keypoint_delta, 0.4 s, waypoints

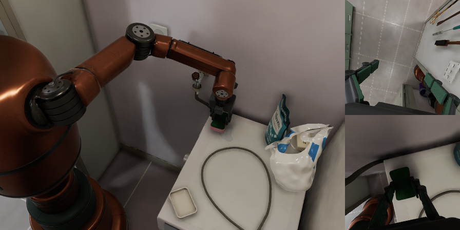R 205 1046 834, 9 98 20, 92 0 -40, 50. L -995 593 1366, 0 100 0, 90 0 -44, 138. Camera 1944, -1 77 63, 100 1 0

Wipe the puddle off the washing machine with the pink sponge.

R499523501505500500498500505 L500500500
